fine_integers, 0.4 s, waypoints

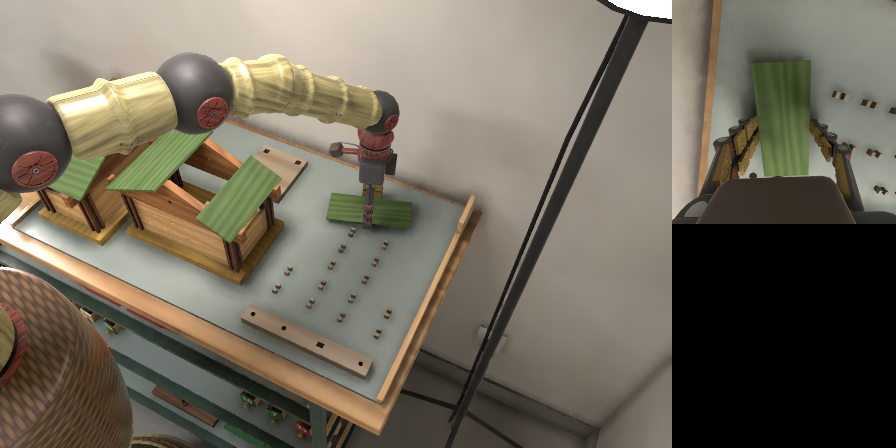R 812 -114 33, 0 0 -100, -83 -55 0, 79. Base. Camera 123 -641 1025, 47 43 -77, 68 -73 0
81242,-11444,3266,-27687,14815,65,7939,0,0,0

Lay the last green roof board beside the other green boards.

81285,-11450,3750,-27696,14819,86,6944,13,4,1
